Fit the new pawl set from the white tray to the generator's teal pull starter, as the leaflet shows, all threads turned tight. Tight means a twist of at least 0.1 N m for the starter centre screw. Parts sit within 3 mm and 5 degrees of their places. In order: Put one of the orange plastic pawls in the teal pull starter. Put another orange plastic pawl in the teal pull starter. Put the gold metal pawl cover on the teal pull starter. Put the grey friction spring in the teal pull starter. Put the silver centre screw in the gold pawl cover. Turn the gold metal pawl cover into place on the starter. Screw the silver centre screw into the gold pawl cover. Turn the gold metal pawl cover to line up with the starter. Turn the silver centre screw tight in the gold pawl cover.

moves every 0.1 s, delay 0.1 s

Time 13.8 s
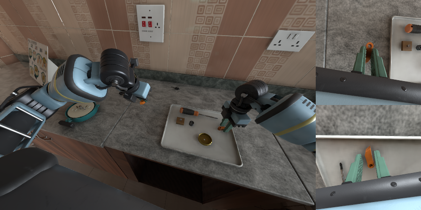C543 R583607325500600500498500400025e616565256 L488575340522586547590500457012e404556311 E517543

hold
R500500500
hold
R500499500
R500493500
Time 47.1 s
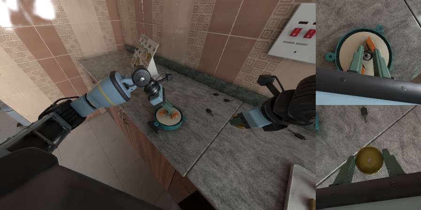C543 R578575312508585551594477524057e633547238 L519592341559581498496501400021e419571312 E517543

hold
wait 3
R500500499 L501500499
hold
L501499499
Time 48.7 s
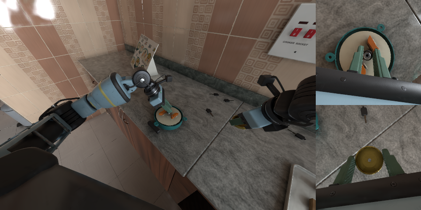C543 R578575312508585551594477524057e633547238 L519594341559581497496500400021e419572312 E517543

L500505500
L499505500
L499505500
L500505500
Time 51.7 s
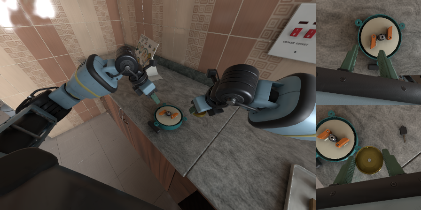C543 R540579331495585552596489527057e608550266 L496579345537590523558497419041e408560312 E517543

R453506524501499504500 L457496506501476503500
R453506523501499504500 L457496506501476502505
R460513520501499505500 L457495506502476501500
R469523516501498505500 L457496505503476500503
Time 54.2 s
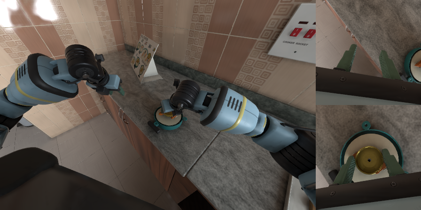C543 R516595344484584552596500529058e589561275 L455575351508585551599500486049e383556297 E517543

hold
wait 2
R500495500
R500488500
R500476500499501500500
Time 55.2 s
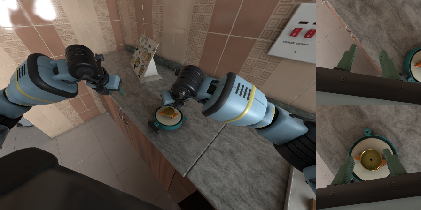C543 R518581343487585552597501523062e592552275 L455575351508585551599500486049e383556297 E517543

R542490478499509499496
R545497476499508499500
R546498476499508500500
R546499476499508500500 L508500497500502500500
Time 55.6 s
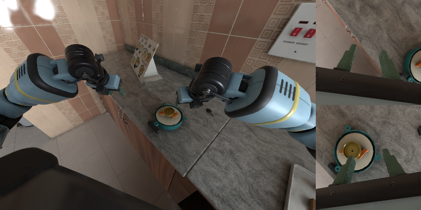C543 R536576333494585552599500511058e606551267 L455575351508585551599500486049e383556297 E517543

R547499476499509500496 L521500493500506500500e509499508
R547499476499509500500 L534500490499509500500
R546499476499508499500 L543500487499511500500
R546498476499508499500 L547501485500512500500
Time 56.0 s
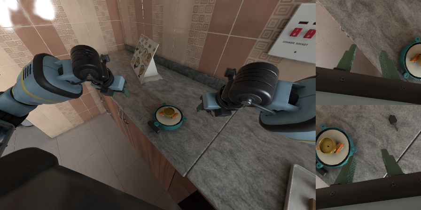C543 R556576323501585552600501498054e621552255 L465575348513586550597499476049e391557303 E517543

R546497476500508500496 L548500485501513500500
R540498479500507500500 L543500486500511500500
R532499483500506500500e518496472 L534499489500509500500
R519499490500504500500 L520500494500506500500
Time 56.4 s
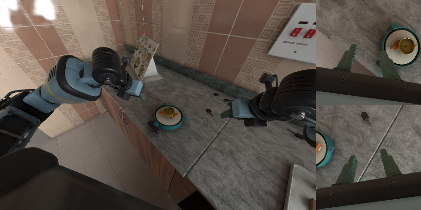C543 R574575314507585552599500487050e631551241 L484575342521586547592500460049e403559310 E517543

R508499496 L508500498
hold
L500500500
hold
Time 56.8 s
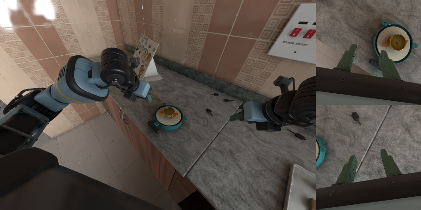C543 R578575312508585552599500484050e632551239 L488575341523586546590500456049e405559311 E517543

hold
B498499498
B490494487
B476488469
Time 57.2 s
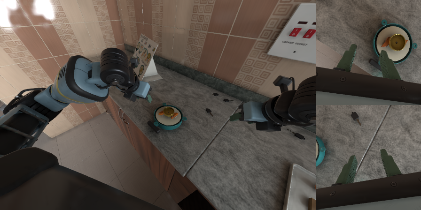C543 R578575312508586551599500484050e633551238 L488575340523586546590499456049e405559310 E517543

B462481453
B454478444
B453477443
B459480449
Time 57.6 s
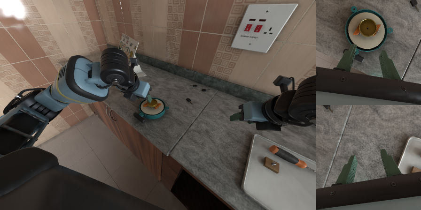C543 R578575312508585552599501484050e632551240 L488575341523586547590500456049e404559312 E517543

B471486464
B486493482
hold
hold
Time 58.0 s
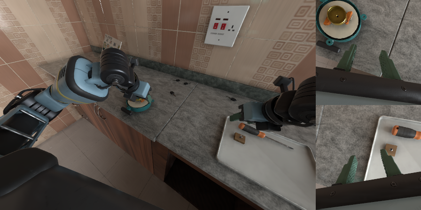C543 R578575312508585552599501485050e632551240 L488575341522586547590500457049e405559312 E517543

hold
hold
hold
hold
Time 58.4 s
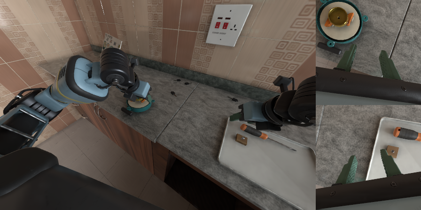C543 R578575312508585552599500484050e632551239 L488575341523586547590500457049e405559311 E517543

hold
hold
hold
R505505500497502502497
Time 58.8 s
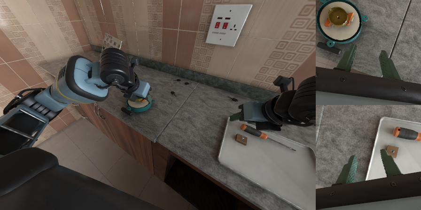C543 R578575312508585552599500484050e632551239 L488575340523586546590500457049e405559311 E517543

R511510500493504503500
R517515500490506505494
R520518500488507506489
R522520500486508506500
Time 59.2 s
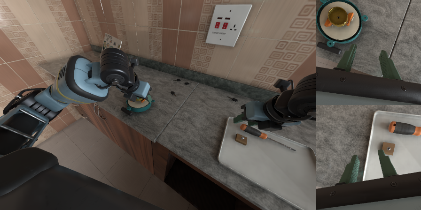C543 R584581312505592539597504476036e633553238 L488575340523586546590500457049e405559311 E517543

R522519500486509505494
R520519499487509504500
R517521499487508504494
R513523498486508503500
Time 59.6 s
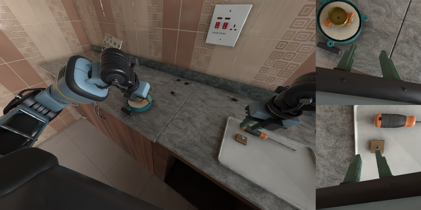C543 R593589312502598519593505463024e632555239 L488575340523586546590500457049e405559311 E517543

R509524498486509503497
R505521498489508502500
R502517498492506501500
R501510499495503500500
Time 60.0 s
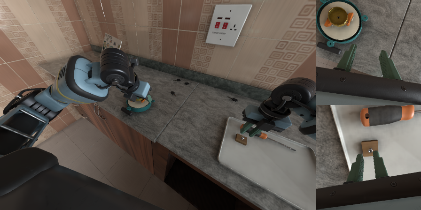C543 R596598311500600502588501452021e629558242 L488575340523586546590500457049e405559311 E517543

hold
hold
hold
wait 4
R500503500500500501500
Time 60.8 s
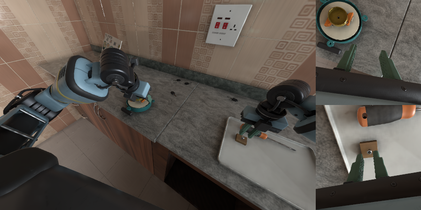C543 R596599311500600500587500452021e629558243 L488575340523586546590500457049e405559311 E517543

R501507500
R502510499
R501511499
R500510499
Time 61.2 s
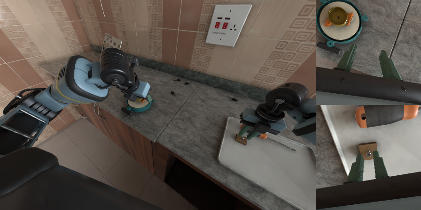C543 R596603311500600500587500452021e629559242 L488575340523586546590500457049e405559311 E517543

R500507500
R500503500
R500501500
R500500500500500500479
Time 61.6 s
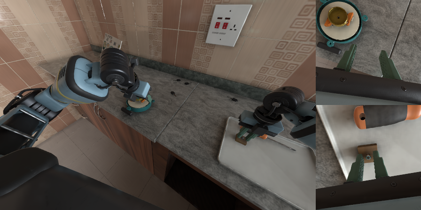C543 R596605311500600500588500452021e629560242 L488575340523586546590500457049e405559311 E517543

hold
hold
hold
hold
R500498500
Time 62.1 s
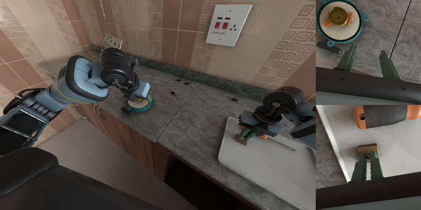C543 R596605311500600500587500452010e629560242 L488575340523586546590500457049e405559311 E517543

R500495500
R500490500
R500484501501499500500
R500475502505496499500
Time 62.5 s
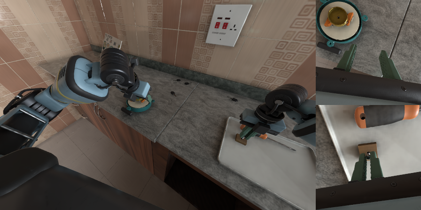C543 R596600311499600501588501452010e629559242 L488575340523586546590500457049e405559311 E517543

R499470502510493498500
R495469502514492497500
R488472502516491496500
R480475502516490495500e505490493
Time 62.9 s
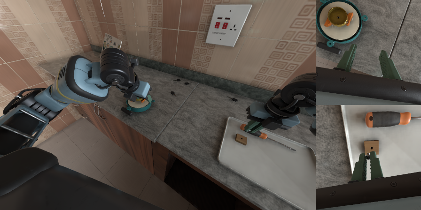C543 R594588312503598520593505463010e632555238 L488575340523586546590500456049e405559311 E517543

R475478501516490495500
R473479500515490494500
R473480499515490494500
R477482499513492495500
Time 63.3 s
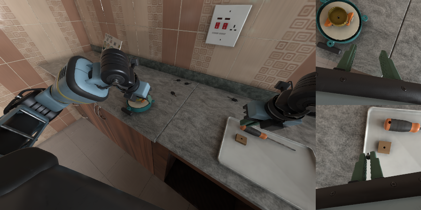C543 R582579312507590542598503479010e633552238 L488575341523586546590500457049e405559311 E517543

R482486500510494496500
R490492500505497497500
R497498500502499499500
hold
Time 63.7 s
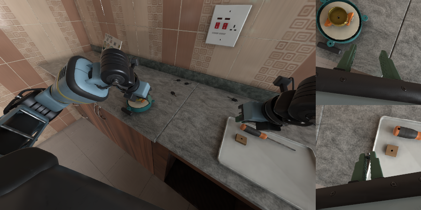C543 R577575312508586551599500484010e632551239 L488575341523586546590500457049e405559311 E517543

R500500500
B501501501
B504504508
B511509522
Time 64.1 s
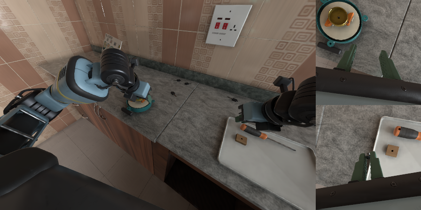C543 R577575312507585552599501484010e632551240 L488575341523586547590500457049e405559311 E517543

B519516539
B525523552
B530529562
B533532569
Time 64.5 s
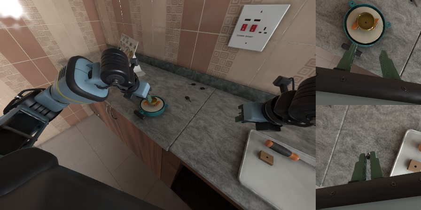C543 R577575312507585551599501484010e632551239 L488575341522586547590500457049e404559311 E517543

B533532572
B532531570
B530528563
B526524554
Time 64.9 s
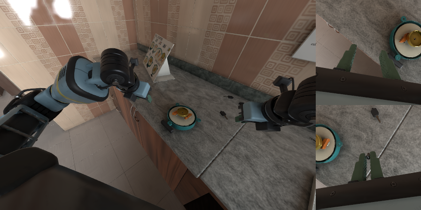C543 R577575312508586551599501484010e632551239 L488575340523586546590500456049e405559311 E517543

B520518542
B513512527
B505505511
hold
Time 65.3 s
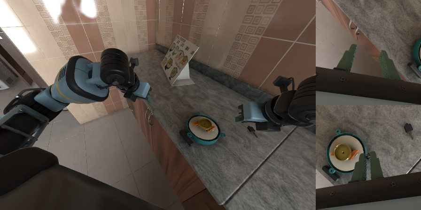C543 R578575311508586551599500484010e632551238 L488575340523586546590499456049e405559310 E517543

hold
hold
hold
hold
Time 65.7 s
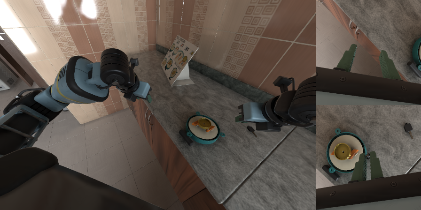C543 R577575312507585551599501484010e632551239 L488575341523586546590500457049e405559311 E517543

hold
hold
hold
hold
R491502506496499500500
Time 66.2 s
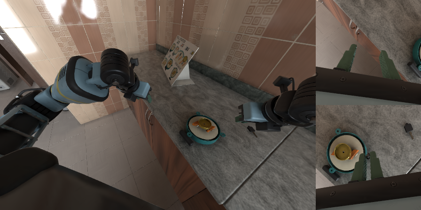C543 R577575312507585551599501484010e632551239 L488575341523586546590500457049e405559311 E517543

R482504512491497500500
R474506518486496500500
R469508520484495500500
R467509520483494500500
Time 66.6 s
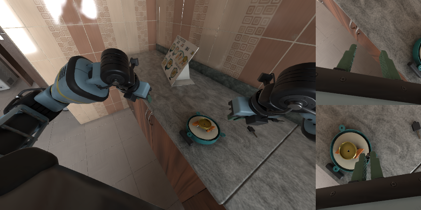C543 R569577317505592538599499489010e622550254 L488575341523586546590500457049e405559311 E517543

R470512517483494501500e467490534
R476518513483494501500e472490526
R484523508484495502500e477497519
R491525503486495502500e483507512
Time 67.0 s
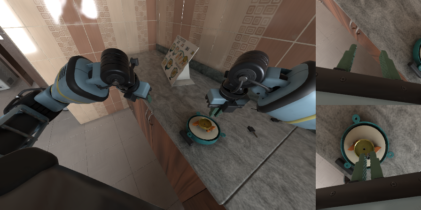C543 R557583324503599513600498498010e609547266 L488575340523586546590500457049e405559311 E517543

R496522500490496502500
R499513499495498501500
hold
R500500500
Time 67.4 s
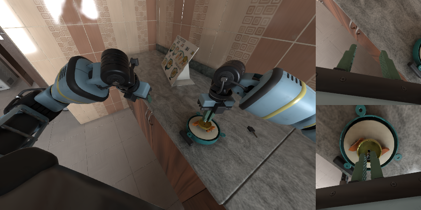C543 R556591324500600501600500503010e606551267 L488575341523586546590500457049e405559311 E517543

hold
hold
R501502500
R501505499499500500500
R501506499
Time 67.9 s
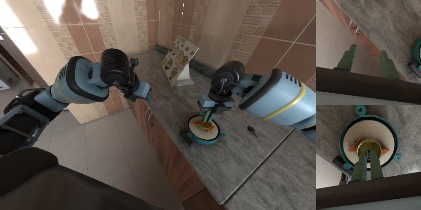C543 R556592324500600500600500503010e607551267 L488575341523586546590500457049e405559311 E517543

R500506500
R500505500
R500505500
R500505500
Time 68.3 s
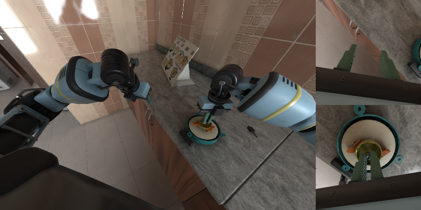C543 R556594324500600500600500503010e607552267 L488575341523586546590500457049e405559311 E517543

R500505500
R500505500
R500504500
R500503500
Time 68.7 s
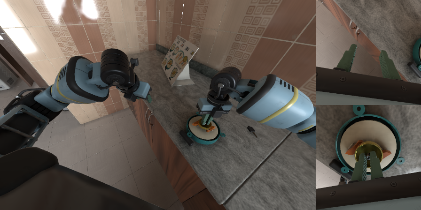C543 R556596324500600500600500503010e607553267 L488575341523586546590500457049e405559311 E517543

R500503500
R500503500
R500503500
R500500500
hold
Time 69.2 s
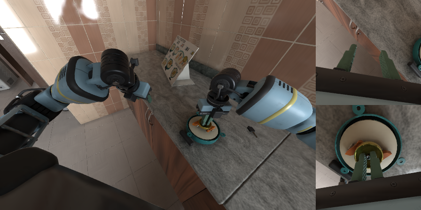C543 R556597324500600500600500503010e607554267 L488575341523586546590500457049e405559311 E517543

hold
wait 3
R500500500500523499500
R500501500500545499500
R500501500500554499500
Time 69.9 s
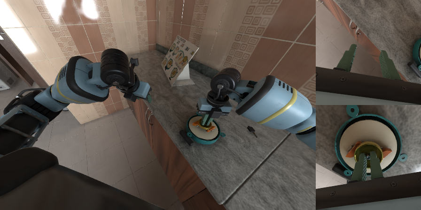C543 R556597324500600500596500471010e606554267 L488575341523586546590500457049e405559311 E517543

R500501500500555499500
R500502500500555499500
R500502500500555500500
R500502500500555500500e502493500
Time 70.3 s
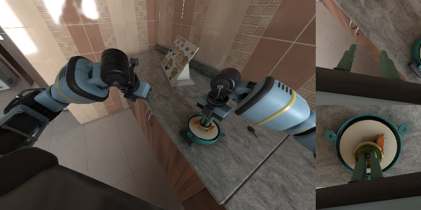C543 R556597324500600500544500410010e606556267 L488575341523586546590500457049e405559311 E517543

R500502500500555499500
R500502500500555499500
R500502500500551500500
R500502500500532500500
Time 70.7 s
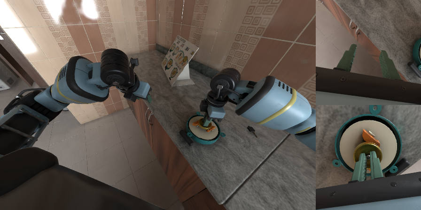C543 R556597324501600500467501406010e606555267 L488575341523586546590500457049e405559311 E517543

R500502500500512500500
hold
hold
R500500500500500500500
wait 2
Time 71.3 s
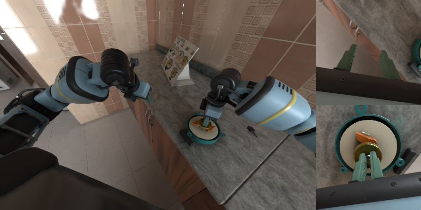C543 R556597324501600500456501410010e606555267 L488575341523586546590500457049e405559311 E517543

hold
R500500500500500500510
R500500500500500500506
hold
hold
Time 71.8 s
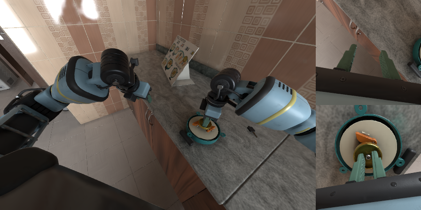C543 R556597324501600500456501410016e606555267 L488575341523586546590500457049e405559311 E517543

hold
R500503500
R500505500
R501505500
hold
